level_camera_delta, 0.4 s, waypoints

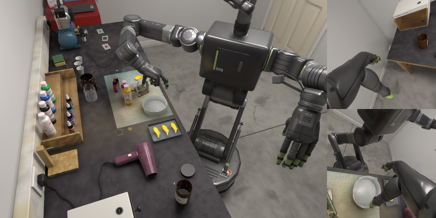R -37 702 849, 6 100 -1, 99 -6 -11, 96, tips 15 -12 123, 24 106 124, 7 107 125, -10 40 67, -21 39 60. L 372 556 386, 0 100 0, 44 0 90, 96, tips 15 12 123, 21 -106 124, 4 -106 125, -13 -107 122, -28 -104 102. Camera 856, 1 72 70, 100 -1 0

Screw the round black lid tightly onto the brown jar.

R532498417500505502500t500502500i500499501m500498500r500500499l500500499 L466532465517502534500
